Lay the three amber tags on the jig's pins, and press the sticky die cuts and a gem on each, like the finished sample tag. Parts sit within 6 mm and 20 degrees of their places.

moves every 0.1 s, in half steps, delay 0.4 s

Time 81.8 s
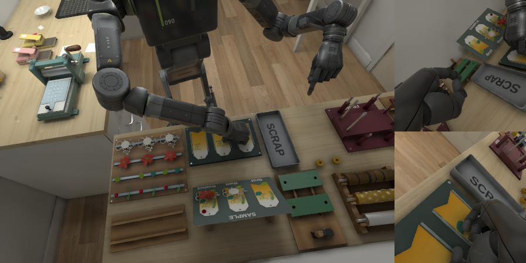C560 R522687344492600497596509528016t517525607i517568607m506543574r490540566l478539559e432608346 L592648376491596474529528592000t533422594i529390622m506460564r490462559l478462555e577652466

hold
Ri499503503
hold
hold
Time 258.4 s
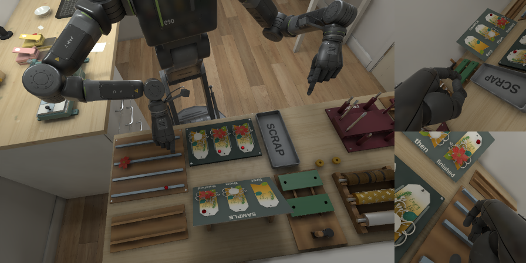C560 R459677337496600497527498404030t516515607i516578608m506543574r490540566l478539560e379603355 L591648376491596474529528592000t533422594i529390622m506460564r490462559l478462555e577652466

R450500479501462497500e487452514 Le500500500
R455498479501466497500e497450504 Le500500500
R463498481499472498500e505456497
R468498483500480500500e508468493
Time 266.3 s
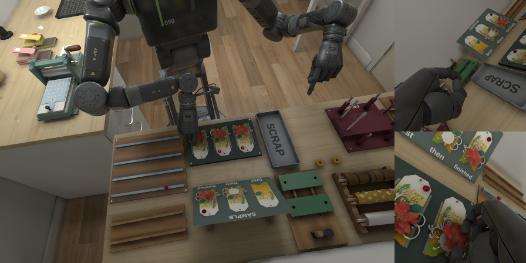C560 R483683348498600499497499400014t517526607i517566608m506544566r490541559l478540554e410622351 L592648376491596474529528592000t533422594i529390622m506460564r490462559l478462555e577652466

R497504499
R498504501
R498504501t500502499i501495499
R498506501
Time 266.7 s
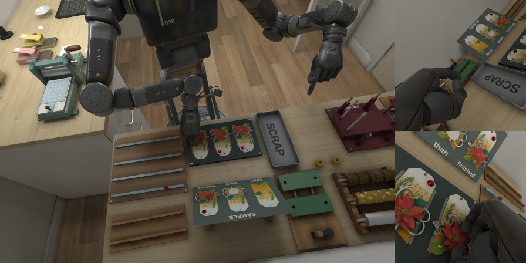C560 R483686348493600497499497400014t517526607i517566608m506544566r490541559l478540554e412624351 L592648376491596474529528592000t533422594i529390622m506460564r490462559l478462555e577652466

hold
hold
R498502501
R498500501
R498500501t500499500i500499499m500499502r500500501l501500501
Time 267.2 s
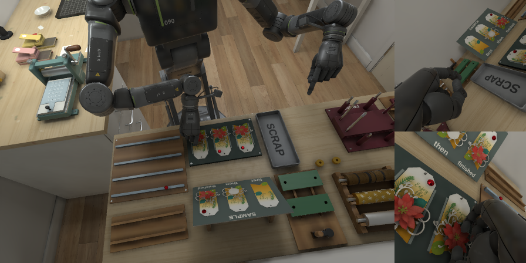C560 R483686348494600497499497400014t517526606i518566608m506544566r490541559l478540554e412624351 L591648377491596474529528592000t533422594i529390622m506460564r490462559l478462555e577652466

Rt498495500i499505500m500499505r500498503l501499503
Rt497492500i498510499m500500506r500497504l500499504
Rt499492500i499511500m500500506r500498504l500499504
Ri499508500r500500502l500500502
Ri500502500r500501501l500500502
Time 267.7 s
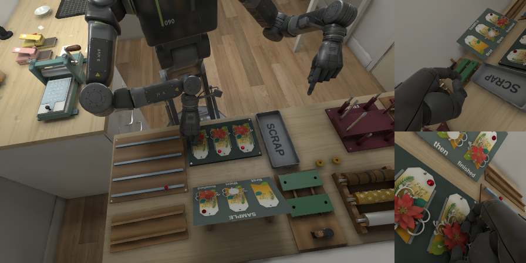C560 R483686348494600497499497400014t517526607i518566608m506544567r490541560l479540555e412624351 L592648376491596474529528592000t533422594i529390622m506460564r490462559l478462555e577652466

Rr500501501l500500501
hold
Rr500501501
hold
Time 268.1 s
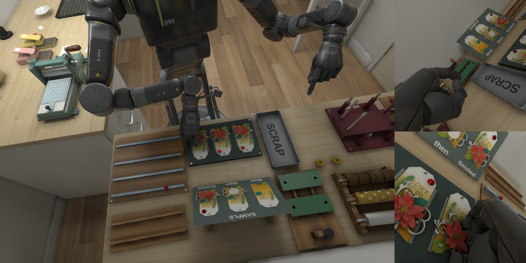C560 R483686348493600498499498400028t516517607i516577607m506543574r490539564l479539559e412624351 L592648376491596474529528592000t533422594i529390622m506460564r490462559l478462555e577652466

hold
R497494499
R498490501
R498486501505500493500e486488496
R498484505509500486500
R500488513510500490500
R503496523512500496500
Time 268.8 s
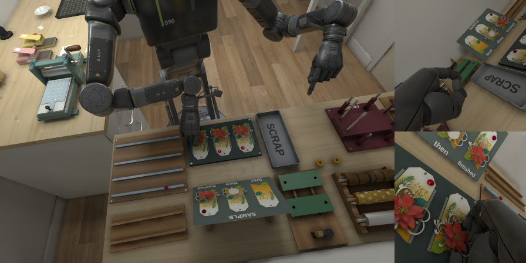C560 R483686348494600498499498400028t516517607i516577607m506543574r490540566l479539560e412624351 L592648376491596474529528592000t533422594i529390622m506460564r490462559l478462555e577652466

R504498525511500499500
R503498519509500500500
R501502511
R499506503
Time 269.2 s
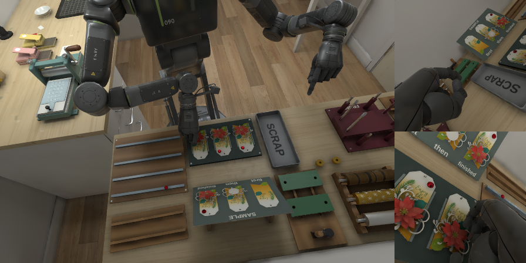C560 R483683350500600504499504400028t516517607i516577607m506543574r490540566l479539560e409622351 L591648376491596474529528592000t533422594i529390622m506460564r490462559l478462555e577652466

R498508501
R498508501
R498510501
R498512501
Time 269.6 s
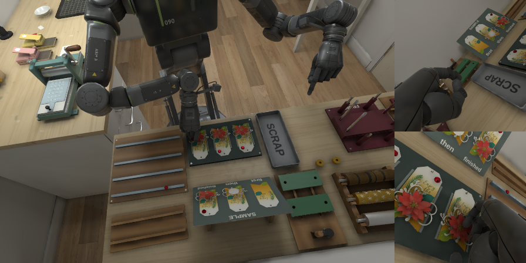C560 R484684354500600509499509400028t516517607i516577607m506543574r490540566l479539560e409624351 L592648377491596474529528592000t533422594i529390622m506460564r490462559l478462555e577652466

hold
Ri500501503
Ri499501503
Ri499502504
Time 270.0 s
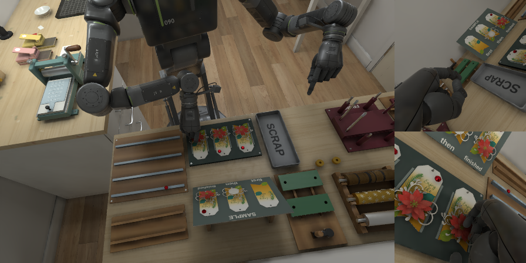C560 R484685353500600508498508400027t516517607i516576606m506543574r490540566l479539560e410624352 L591648377491596474529528592000t533422594i529390622m506460564r490462559l478462555e577652466

hold
R497504504
R496496502t500503500i500499503
R492480493t501508500i501493501
R486464478500498500500i501496500e483470489
R474460452497496499500t500502499i500497498m500500498r500500499l500500499
R460468431497496499500t500501499i500498498m500500497r500500497l501500497
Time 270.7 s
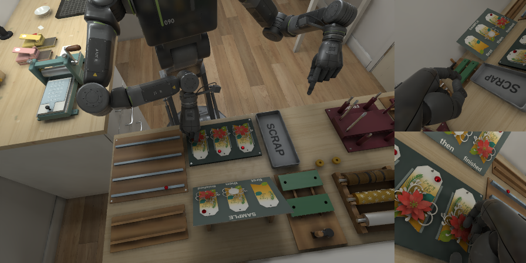C560 R484685353500600507498507400027t516517607i516576607m506543574r490540566l479539560e410625352 L591648377491596474529528592000t533422594i529390622m506460564r490462559l478462555e577652466

R453480416497494499500t500499500i500495500m500500501r500500501l501500500
R451492413496494500500t500502501m500500502l500500501
R449498409496494500500t500504501i500496501e445468507
R452498410495492498500
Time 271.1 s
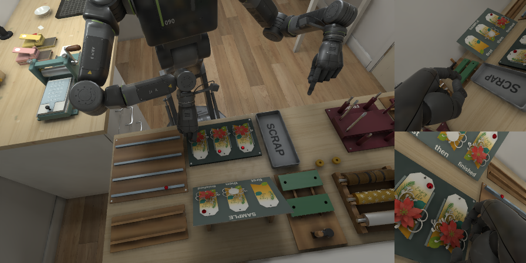C560 R482679349500600507500507400018t517524606i517571608m506543574r490541565l479539559e406619350 L592648376491596474529528592000t533422594i529390622m506460564r490462559l478462555e577652466

R451496408493492499500t500501500i500499500
R450498411493494499500t500501499i500497499m500500499r500500499l500500499
R451498413495494498500t500500499i500499500m499500500r499500500l501500500
R454500418495494498500e474482507
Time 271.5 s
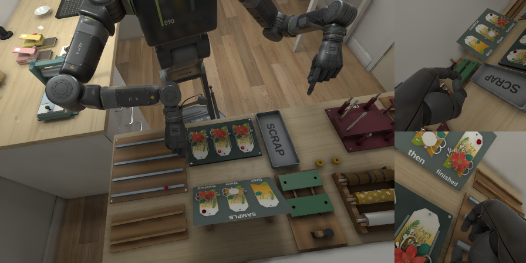C560 R472677330500600505504505400014t517525607i517566608m506543574r490540566l479539559e393613351 L591648376491596474529528592000t533422594i529390622m506460564r490462559l478462555e577652466

R459500429496496500500t501501500i500501500l500500501
R468504440496496500500
R477512458m501500500
R485518476
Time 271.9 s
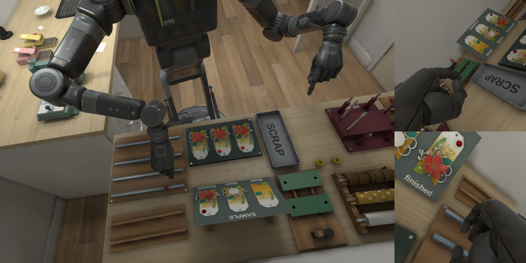C560 R462677311500600501510501400011t517528606i518564607m506543574r490540566l479539559e384609353 L591648376491596474529528592000t533422594i529390622m506460564r490462559l478462555e577652466

R493514490
hold
hold
hold
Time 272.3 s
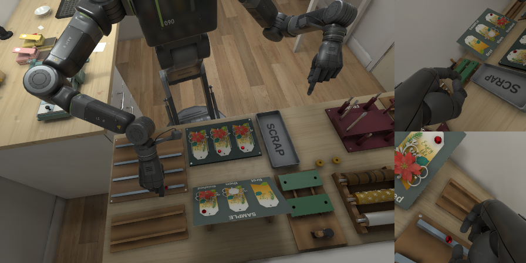C560 R455678298500600499513499401010t518529606i518565608m506543574r490540566l478539560e382607354 L591648376491596474529528592000t533422594i529390622m506460564r490462559l478462555e577652466

R508514502
R515530503
R511528503
R504516503
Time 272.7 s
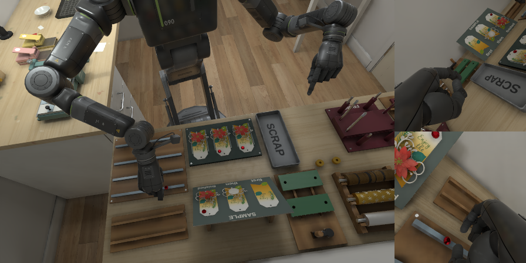C560 R454680296500600498513498401010t518529606i518565608m507543574r490540566l478539560e382608354 L591648376491596474529528592000t533422594i529390622m506460564r490462559l478462555e577652466

R498510501
R498506501
R500502500
hold
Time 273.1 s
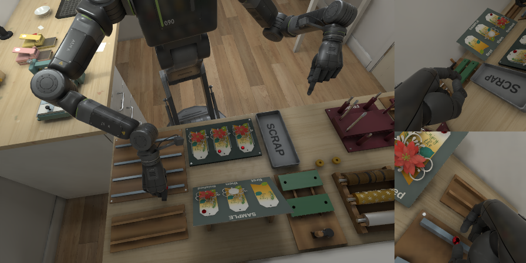C560 R456685297500600498513498401010t518529606i518565608m507543574r490540566l478539560e385611354 L591648376491596474529528592000t533422594i529390622m506460564r490462559l478462555e577652466

hold
Rt500503500i500498500
Rt500505500i501495500
hold
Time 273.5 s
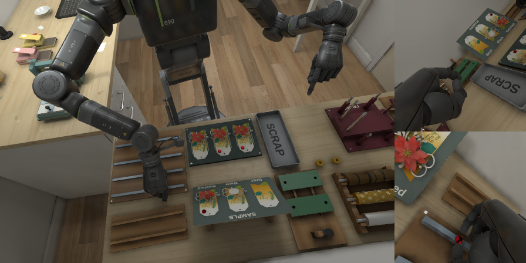C560 R456687297500600498512498401010t518529606i518565608m507543574r490540566l478539560e385612354 L591648376491596474529528592000t533422594i529390622m506460564r490462559l478462555e577652466

Ri501495500
Ri500495500
Rt500501500i500495500
Rt500498500i500499500
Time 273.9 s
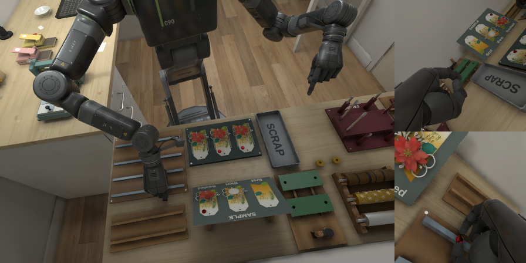C560 R456687297500600498513498401005t518532606i518562608m507543574r490540566l478539560e385612354 L591648376491596474529528592000t533422594i529390622m506460564r490462559l478462555e577652466

Rt500500499i500499499m500500498r501500498l501500498
Rm500500497r501500497
Rt500502500i500497499r500500497l501500497
Rm500500497r500500497
Rl500501498
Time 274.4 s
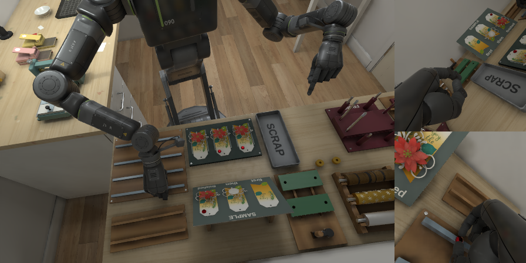C560 R457686297500600498513498401003t518533606i518558608m507543574r490540566l478539560e385612354 L592648376491596474529528592000t533422594i529390622m506460564r490462559l478462555e577652466

Rr500501499
Rt500501499
hold
R496496502
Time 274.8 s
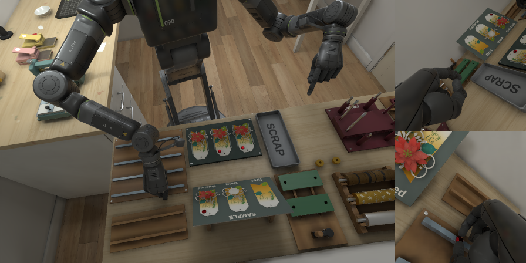C560 R457686297500600498513498401002t518533606i518558608m507543570r490540563l479539557e385612354 L591648376491596474529528592000t533422594i529390622m506460564r490462559l478462555e577652466

hold
R499492503
R503478505
R510464510
R526458531e503482494
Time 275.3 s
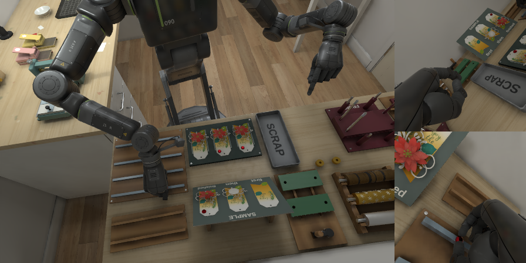C560 R456686297500600498513498401002t518534606i518558608m507543569r490541562l479540556e385612354 L592648376491596474529528592000t533422594i529390622m506460564r490462559l478462555e577652466

R545462553e515486490
R559472568502500499500e527498488
R567488578e540510485
R569496581503500501500
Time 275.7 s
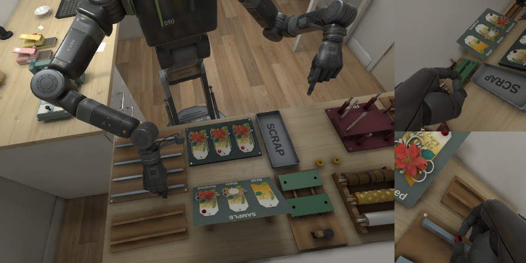C560 R457682298500600498513498401002t518534606i518558608m507543569r490541562l479540556e384610354 L591648376491596474529528592000t533422594i529390622m506460564r490462559l478462555e577652466

R568500579
R558506566
R546516555
R530524538
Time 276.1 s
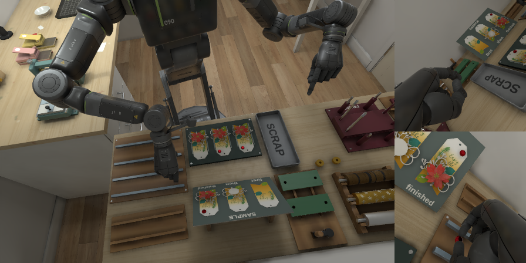C560 R469677311501600499512499401002t518534606i518558608m507543569r490541562l479540556e389609351 L591648376491596474529528592000t533422594i529390622m506460564r490462559l478462555e577652466

R516528521502500499500e521514500
R504518507
hold
R498500501
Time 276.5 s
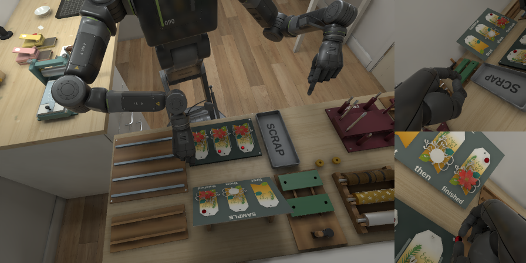C560 R481679326500600499512499401002t518534606i518558608m507543569r490541562l479540556e400615349 L592648376491596474529528592000t533422594i529390622m506460564r490462559l478462555e577652466

hold
R498500501t500502499
R497508499t500505498i501494497m500500499r500500499l500500499
R495518498t501508496i502492495m500500497r500500497l500501498
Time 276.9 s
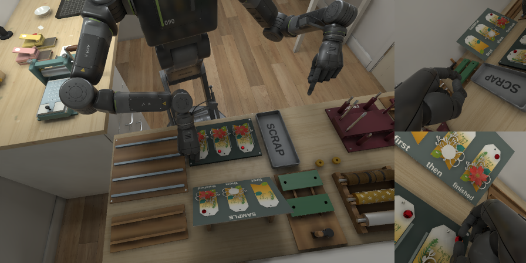C560 R484682328500600500512500401002t518534606i518558608m507543569r490541562l479540556e403617349 L592648376491596474529528592000t533422594i529390622m506460564r490462559l478462555e577652466

R496520500
R497516499500498500500t501506497i501493497m500500497r500500497l500501498
R500510500t500504498i500495498m500500497l500501498
R498508501m500501498r500501498
R498506501
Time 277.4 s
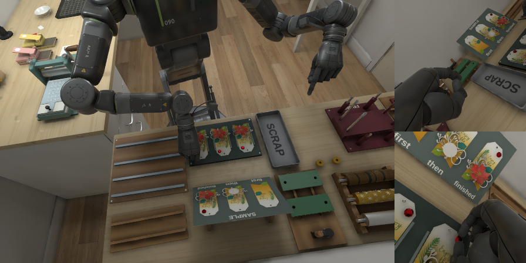C560 R484685328500600500512500401002t517534606i518557608m507543568r490541561l478540555e403618350 L592648376491596474529528592000t533422594i529390622m506460564r490462559l478462555e577652466

R498508501l501499500
R498510501t501505497
R497514499t501506497i501494497m500501499r499501499l500500499
Rt501507497i501493497
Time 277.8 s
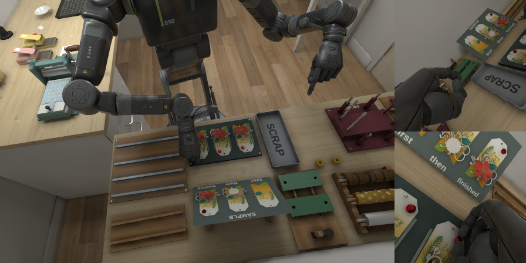C560 R484687328500600500513500401002t518534607i518557608m507544564r490541558l478542552e403619350 L592648376491596474529528592000t533422594i529390622m506460564r490462559l478462555e577652466

Rt501508497i502492497
Rt501509496
Ri502491496
R498512501501500502500i501491496m500500499
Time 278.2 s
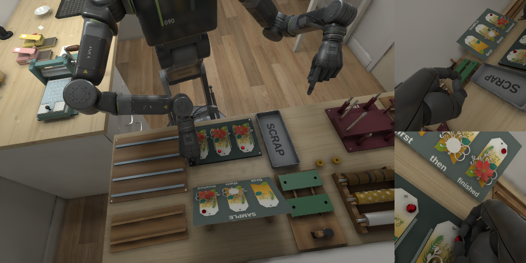C560 R484688328500600500513500401003t518534606i518558608m507545564r490542557l479541552e403620351 L591648377491596474529528592000t533422594i529390622m506460564r490462559l478462555e577652466

R498506501
R498502501t500507497i500493497
Rt500502499i500497499m500500501
R497502499t500499500i501500500
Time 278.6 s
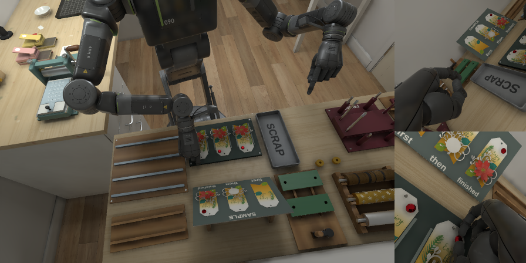C560 R484688328501600500513500401003t518534606i520558608m507545563r490543556l478542551e403620351 L591648377491596474529528592000t533422594i529390622m506460564r490462559l478462555e577652466

Rt501498500i501501500
Rt500497500i500503500
R498500501t500497500i500504500
Ri500504501
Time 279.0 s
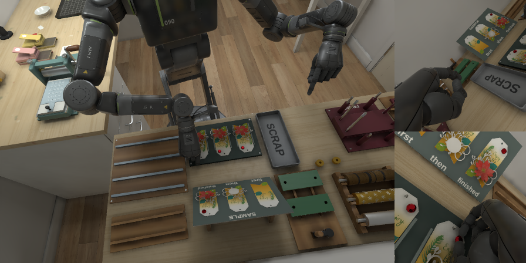C560 R484688328500600500513500401003t517534606i519558608m507545563r490543556l478542551e403620350 L592648376491596474529528592000t533422594i529390622m506460564r490462559l478462555e577652466

Ri500504501
Rt500501500
R497496499t500501500
R497490499t500498500i499506501m500500501r500500501l500500501
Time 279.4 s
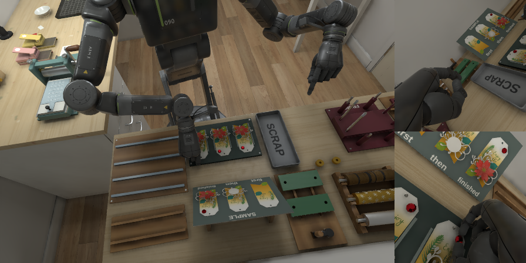C560 R484688328500600500513500401006t518531606i519559607m507545564r490543556l478542551e403620350 L592648376491596474529528592000t533422594i529390622m506460564r490462559l478462555e577652466

R497468499t499492501i498511500m500499505r500499502l501498503
R496444502t498487501i497514500m500498507r500498506l501497503e493470490
R494420506t497485506i497515506m500499507r500499504l501497504e491456487
R490402510t497485512i498515514m499500505l500499505e486450487
R483394518t499484516i499516516m499500503r500500502l500501504e479450491
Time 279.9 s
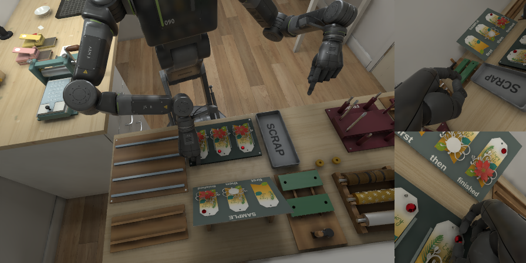C560 R484687328500600500513500401009t518530606i519564608m507545564r490543557l478542551e403619350 L592648376491596474529528592000t533422594i529390622m506460564r490462559l478462555e577652466

R472396529t501481512i500516510m500500502r500500502e475452495
R461404541t501482504i500511503r500500502l501500502e468454499
R453420552t500487499i500509498r500500502
R449442557r500500502
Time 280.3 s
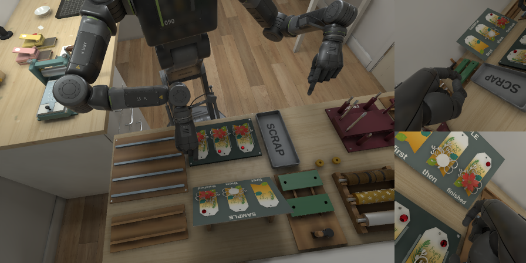C560 R483672329500600500513500401036t515513613i515584616m506544572r490541562l478538556e401611348 L592648376491596474529528592000t533422594i529390622m506460564r490462559l478462555e577652466

R449464557
R456484549r500499501
R466492539r500499501
R480498522
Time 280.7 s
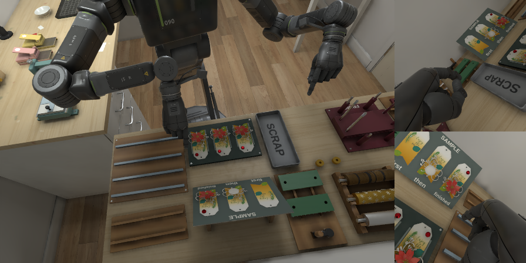C560 R476652337500600500513500401067t515491624i515602625m506544574r490541564l479539560e394602348 L592648376491596474529528592000t533422594i529390622m506460564r490462559l478462555e577652466

hold
hold
hold
hold
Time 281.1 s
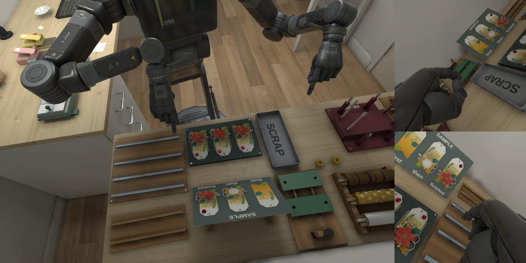C560 R467647348500600500513500401069t515488623i515601625m506544574r490540566l479539560e387601350 L591648377491596474529528592000t533422594i529390622m506460564r490462559l478462555e577652466

hold
hold
hold
hold
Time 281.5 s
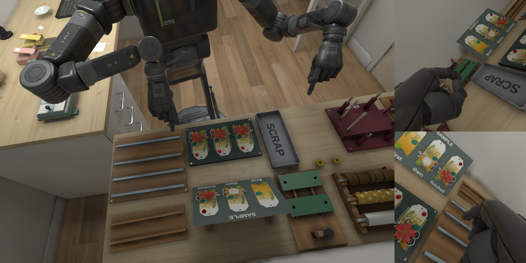C560 R466647349500600500513500401069t515488623i515601625m506544574r490540566l479539560e387601350 L592648376491596474529528592000t533422594i529390622m506460564r490462559l478462555e577652466

hold
hold
hold
hold
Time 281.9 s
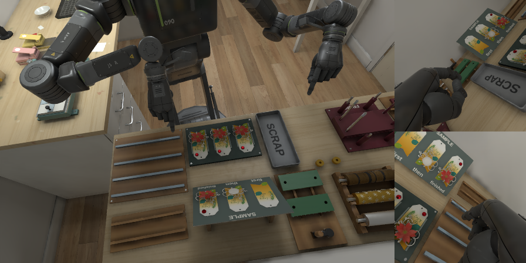C560 R466647349500600500513500401069t515488623i515601625m506544574r490540566l479539560e387601350 L591648376491596474529528592000t533422594i529390622m506460564r490462559l478462555e577652466

hold
hold
hold
hold
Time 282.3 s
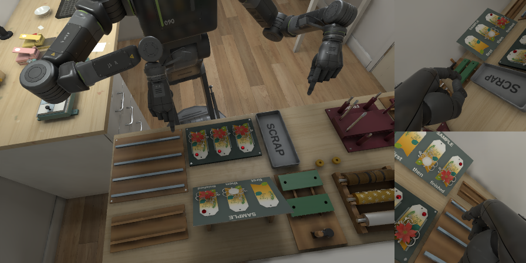C560 R466647349500600500513500401069t515488623i515601625m506544574r490540566l479539560e387601350 L591648376491596474529528592000t533422594i529390622m506460564r490462559l478462555e577652466

done
